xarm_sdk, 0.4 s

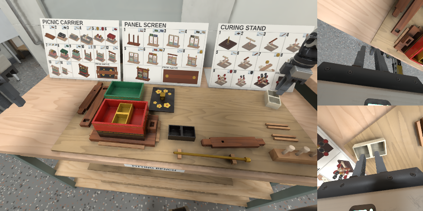R 467 -605 80, 0 0 -100, -80 59 0, 24. L 439 330 194, -1 0 -100, 0 -100 0, 24. Base. Head -10 46. Camera 119 -14 445, 68 -12 -72, -17 -98 0
right.set_servo_cartesian([467.0, -605.5, 80.2, -180.0, 0.2, -126.4])
right.set_gripper_position(184)
left.set_servo_cartesian([439.0, 330.2, 193.7, 179.7, 0.4, 0.1])
left.set_gripper_position(187)
base.move(0.0, 0.0, 0.0)
head.move(-10.0, 46.0)

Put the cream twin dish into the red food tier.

right.set_servo_cartesian([467.7, -605.7, 46.2, -180.0, 0.2, -126.4])
left.set_servo_cartesian([439.0, 330.3, 193.5, 179.7, 0.4, 0.1])
head.move(-10.1, 46.0)
